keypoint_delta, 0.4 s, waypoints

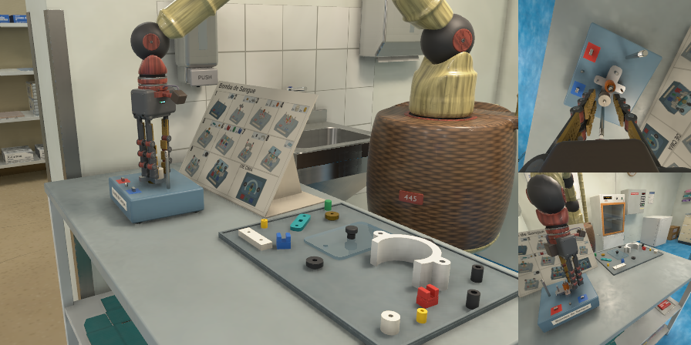R -234 296 1076, 0 100 -1, 56 1 83, 36. Camera 401, 0 28 96, 100 0 0

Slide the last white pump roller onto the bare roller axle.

R503448495
